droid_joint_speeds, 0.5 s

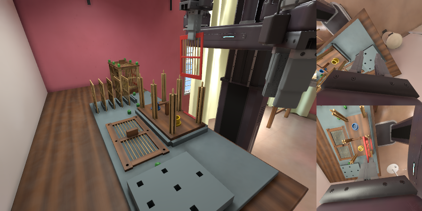R joints -47 1 30 110 -3 40 -41, 276 28 1135, 0 -5 -100, -100 -1 0, 3. L joints 26 27 16 115 0 21 -72, 366 341 1045, 1 0 -100, 71 71 0, 34. Torso joints 851. Base. Camera 650 434 1137, -45 -79 -43, -86 51 -3

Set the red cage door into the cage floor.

[0.01, 0.03, 0.04, 0.01, -0.01, -0.09, 0.00, 1.00, 0.00, 0.00, 0.00, 0.00, 0.00, 0.00, 0.00, 0.63, 0.000, 0.000, 0.000, 0.000]
